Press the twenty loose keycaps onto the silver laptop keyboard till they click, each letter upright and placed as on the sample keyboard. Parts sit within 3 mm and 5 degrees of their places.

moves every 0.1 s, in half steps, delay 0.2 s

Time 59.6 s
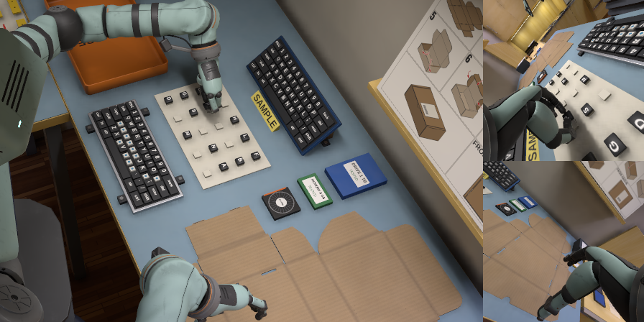C553 R515797393499600500596501526081t513490603i518589604m503590605e471758315 L504840539500600500457500590006t514475591i515450592m506463558e424801556

L456498415
L456498417
L454500415
L454502415e491520494
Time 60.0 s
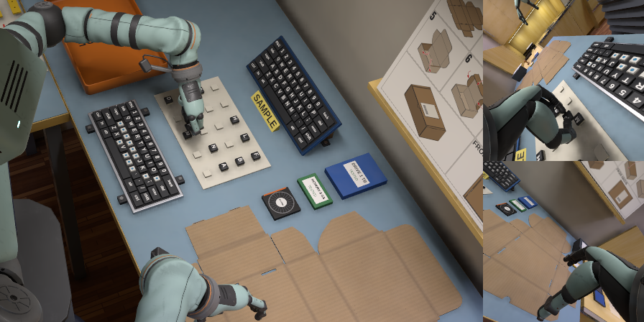C553 R514797393499600500596500526081t513490603i518589604m503590605e471758315 L494838521501600501457500590006t514475591i515450592m506463557e416802558

L454502415e497522491
L458504417e502520490
L468510439e504520489
L480518464
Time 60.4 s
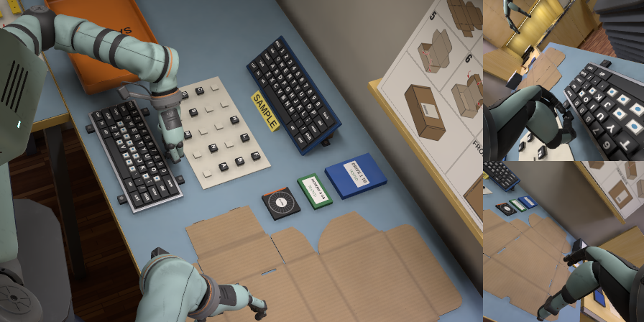C553 R514797393499600500596501526081t513490603i518589604m503590605e471758315 L484839502501600501457500590006t514475591i515450592m506463557e413805558

L491518484
L497516495
L498510500
hold
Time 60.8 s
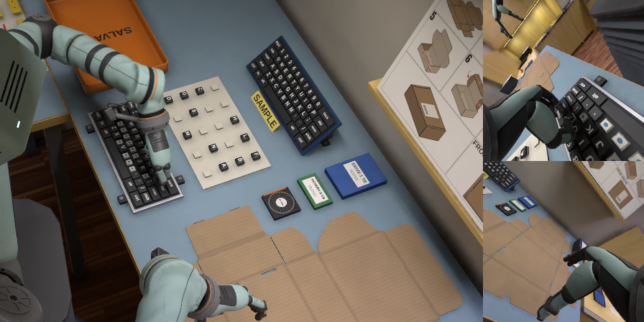C553 R515797393499600500596500526081t513490603i518589604m503590605e471758315 L480842493500600500457500590006t514475591i515450592m506463557e413809556

hold
hold
Lt501499500i500501500
Lt500499500i500501500
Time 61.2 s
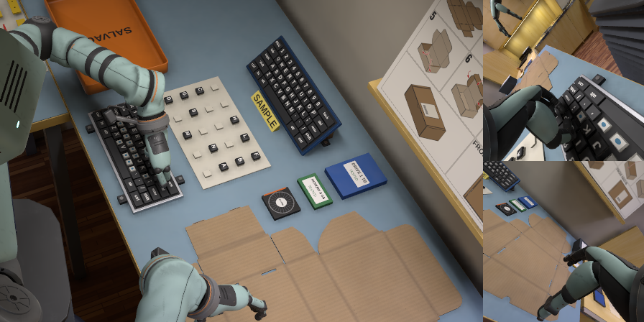C553 R514797393500600500596500526081t513490603i518589604m503590605e471758315 L480844493500600500457500590006t514475590i515450592m506463557e413809556

Lt500501500i500499500
Lt500502500i500498500
Lt500503500i500497500
Lt499504500i499496500
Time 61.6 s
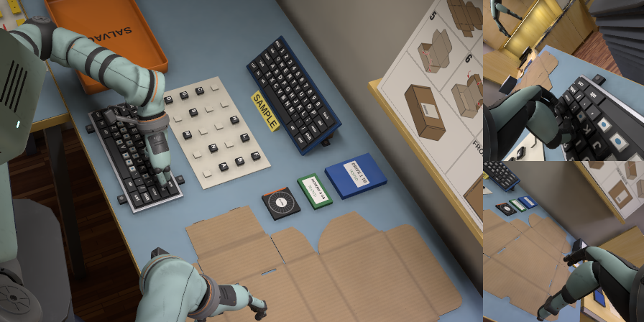C553 R514797393500600500596500526081t513490603i518589604m503590605e471758315 L480844493500600500457500590006t514475590i515450592m506463557e413809556

Lt499504501i499496501
Lt499504501i499496501
L500492502t500503501
L504480503t500503501i499497501
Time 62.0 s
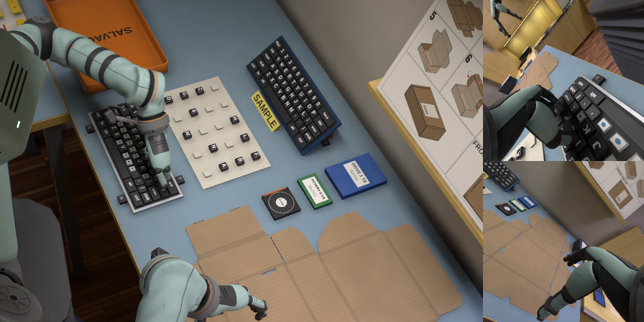C553 R515797393500600500596500526081t513490603i518589604m503590605e471758315 L480844492500600500457500590010t513478589i515447591m506463557e413810556

L523470508t501500501i500498500m500500501
L556470516t501497500m500500503
L583480523i500500499m500500504
L591490526
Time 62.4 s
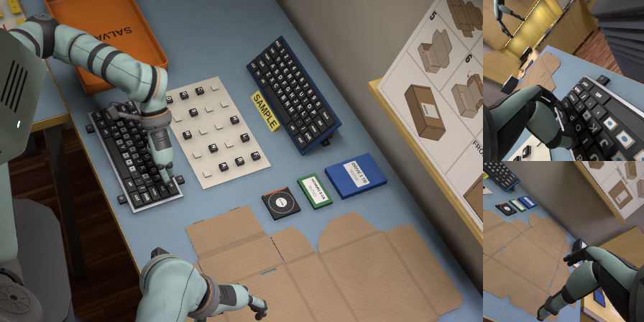C553 R514797393500600500596500526081t513490603i518589604m503590605e471758315 L482840493500600500457500590015t513481591i514444592m506463558e415807556

L589498526
L589502526m499500501e566508463
L575510522
L550520515
